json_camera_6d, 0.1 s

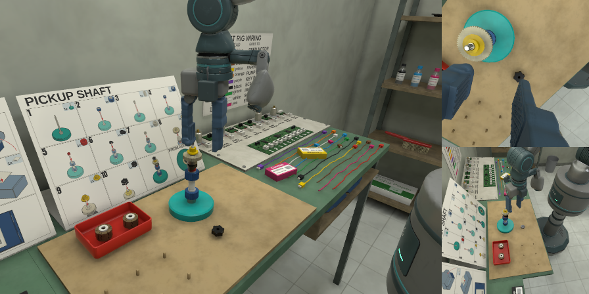R -14 -7 605, -1 92 40, 96 12 -26, 45. Base. Camera 1248, 6 -91 -41
{"arm": {"position": [-0.014, -0.007, 0.605], "rotation": [0.289, -0.381, 0.878, 0.957, 0.122, -0.262], "gripper": 0.045}, "base": [0.000, 0.000, 0.000]}

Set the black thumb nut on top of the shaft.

{"arm": {"position": [0.002, 0.044, 0.596], "rotation": [0.294, -0.382, 0.876, 0.956, 0.107, -0.274], "gripper": 0.030}, "base": [0.000, 0.000, 0.000]}
